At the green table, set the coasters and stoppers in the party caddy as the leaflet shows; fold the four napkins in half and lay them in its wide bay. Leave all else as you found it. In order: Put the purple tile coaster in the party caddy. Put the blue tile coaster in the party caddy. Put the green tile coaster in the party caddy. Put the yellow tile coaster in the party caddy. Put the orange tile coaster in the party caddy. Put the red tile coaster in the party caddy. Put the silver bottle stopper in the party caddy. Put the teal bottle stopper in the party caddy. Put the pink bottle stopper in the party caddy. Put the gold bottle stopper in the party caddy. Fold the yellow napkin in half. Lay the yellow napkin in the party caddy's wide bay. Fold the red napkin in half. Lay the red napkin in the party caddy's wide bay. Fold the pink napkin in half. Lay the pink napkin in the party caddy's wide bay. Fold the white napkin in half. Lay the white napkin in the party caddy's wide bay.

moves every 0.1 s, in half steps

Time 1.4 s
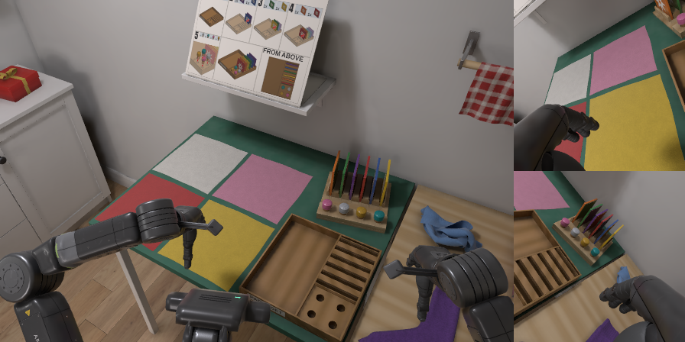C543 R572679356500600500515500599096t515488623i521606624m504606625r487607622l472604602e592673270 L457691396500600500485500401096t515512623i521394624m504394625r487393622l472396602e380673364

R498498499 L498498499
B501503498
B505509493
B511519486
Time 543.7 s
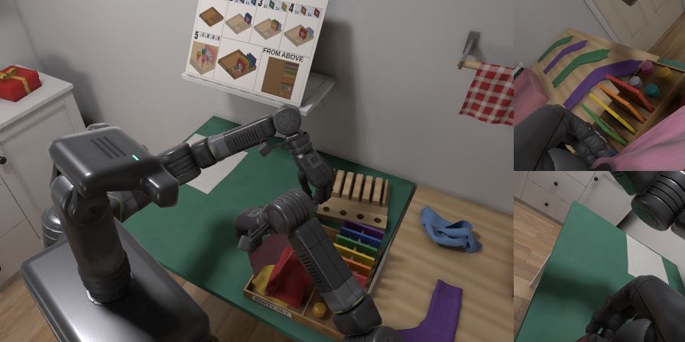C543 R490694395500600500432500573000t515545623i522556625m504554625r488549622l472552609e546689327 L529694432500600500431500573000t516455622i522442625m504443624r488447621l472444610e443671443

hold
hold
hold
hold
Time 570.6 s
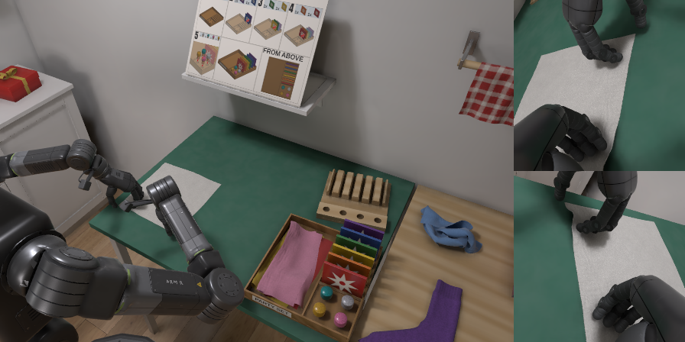C543 R425737448505599485469516594045t515517624i521577625m504577625r488578622l472580610e471704369 L386737472484599498402484485043t515483624i521425625m504423625r488422622l472420609e293695470

R487506472i501496500 L484508473i500499501
R489506473 L484508473
R489506473 L484508473
R489506473 L483508470i502501500
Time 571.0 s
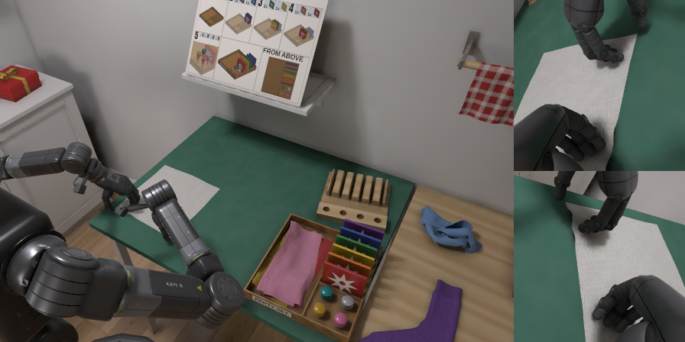C543 R423737444505599485469516594045t515517624i521577625m504577625r488578622l472580610e471705366 L384737468485599498402484484045t515483624i520423626m504423625r488422622l472420609e290695469

R487506472 L485510471
R488506474 L484510473
R488506474 L484508473
R488506474 L484508473
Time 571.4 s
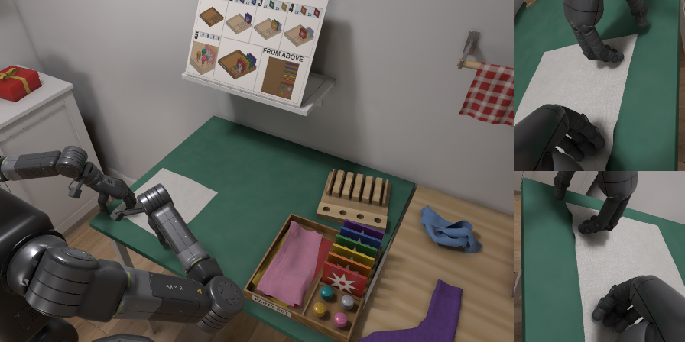C543 R421737440505599485469516594045t515517624i521576625m504577625r488578622l472580610e471706364 L382737464485599498402484484045t515483624i520422625m504423625r488422622l472420609e288695468

R488506474 L484508473i502503500
R488506474 L485508475
R489506477i500498500 L486508478i502503500
R491506481 L489508481i502503500
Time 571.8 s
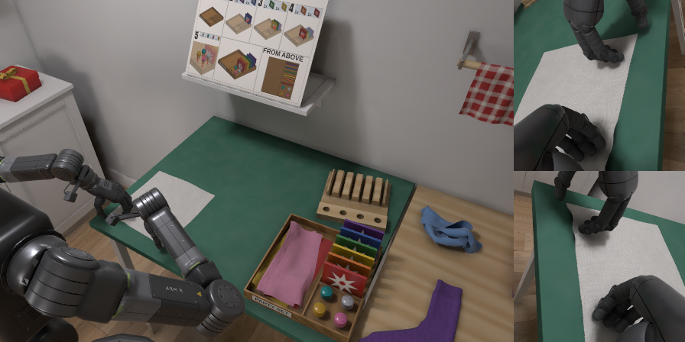C543 R419737437505599485469516594045t515517624i521576625m504577625r488578622l472580610e471706362 L380737461485599498402484484045t515483624i521422625m504423625r488422622l472420609e287695467

R495506487 L490508484i502504500
R496506489i501498500
hold
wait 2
R497504492i502498500 L494506493i501504501
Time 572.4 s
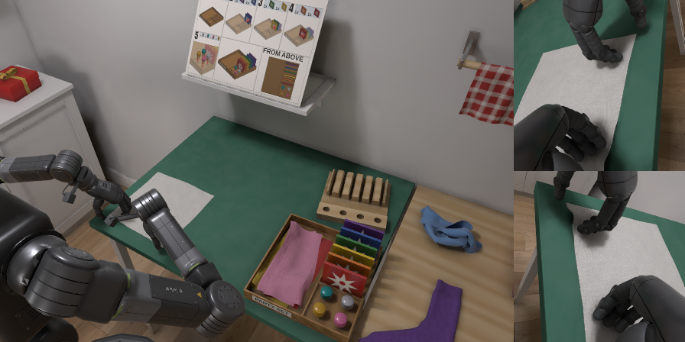C543 R418737436505599485469516594045t515517624i520577625m504577625r488578622l472580610e471707362 L380737460484599498402484485045t515483624i521423625m504423625r488422622l472420609e286696467

R497500492t500499500m500501500 L494502493t500501500i501503501m499499500l500499500
R499494493i502499500 L494496493498504504500
R497488496500494500500t500497500i501502500m500503500r500503500l500503500 L496490494499506502500t500503500i501501500m500497500r500498500l500498500
R498486499504486502500t500494500i500507500m500506500r500506500l500506500 L499488497499512497500t500506500i501495500m500494500r500494500l501496500
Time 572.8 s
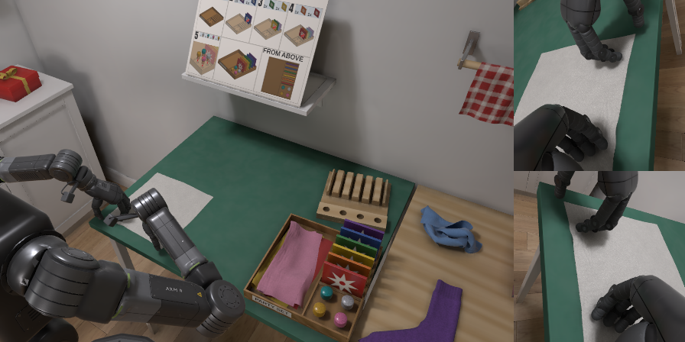C543 R418736435506599485468516593047t515516624i522576625m504578625r488578622l472581610e471706362 L379736459483599498402483487045t515484624i522425626m504422625r488422622l472419609e286695467

R497490501505480503500t500498500i499504500m500502500r500502500l500502500 L503488499501520494500t500501500i499497499m500499500r500499500l500499500
R496494503506474505500t500494500i499507500m500506500r500506500l500505500 L503492499500526491500t500505500i499493499m500496500r500495500l500495500e487482505
R496498503508470506500t500498500i499502500m500502500r500502500l500501500 L503496499501530489500t500501500i499497499m500499500r500499500l500499500
R496498503511470505500t500493500i499507500m500507500r500507499l501505499 L503498499501530489500t500507500i499492500m500493500r500493500l500494499
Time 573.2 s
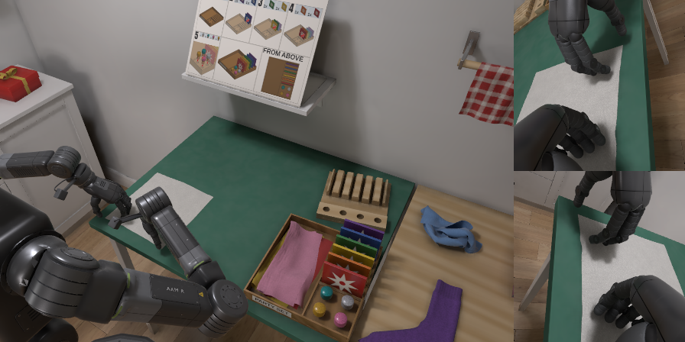C543 R417735436505599490451511587059t515510624i521584625m504584625r487585622l472587610e473704361 L380735459489599500401489503056t515489624i522418625m504418625r488417622l472414609e284692468

R495500502509472504500t500498500i500502500m500501500r500501499l501501499 L504500497500528491500t500502500i499498500m500498500r500499500l500499500
R497502501507480503500t500493500i500506500m500506500r500506500l501505499 L501502498499520493500t500507500i500494500m500494500r500494500l501497500
R500506500504488502500t500489500i500510500m500510500r500510500l500508497 L501506498500512496500t500510500i500490500m500490500r500490500l501495499
R498508499501494503500t500488500i500512500m500512500r500512500l500509497 L501510498499506497500t500514500i500486500m500487500r500487500l501491497
